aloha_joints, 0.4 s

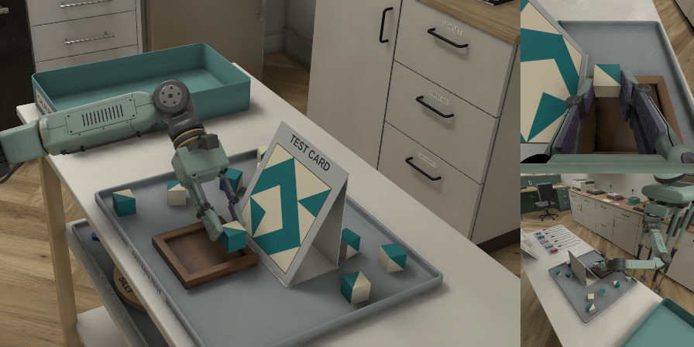R joints -61 72 73 86 60 80 65, 779 -2 74, 5 -82 -57, -100 -6 0, 34. Torso joints 618. Base. Camera 334 -933 828, 40 74 -53, 89 -46 4
[-1.063, 1.253, 1.273, 1.496, 1.046, 1.401, 1.127, 0.28, 0.618, 0.000, 0.000, 0.000]

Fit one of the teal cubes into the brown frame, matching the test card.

[-1.068, 1.230, 1.290, 1.491, 1.062, 1.394, 1.149, 0.01, 0.618, 0.000, 0.000, 0.000]
